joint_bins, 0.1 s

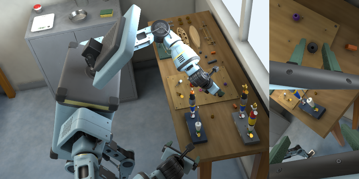R joints 66 87 -39 123 126 -54 -27, 419 -276 1070, 27 75 -60, 83 -50 -26, 110. L joints 122 23 -124 88 57 -64 104, 650 194 908, 58 26 -77, 39 -92 -2, 35. Torso joints 442. Base. Camera 392 -972 2126, -12 71 -70, 99 1 -15

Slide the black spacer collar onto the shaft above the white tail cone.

128 128 128 128 128 128 128 255 127 127 125 126 127 131 130 82 128 128 128 128
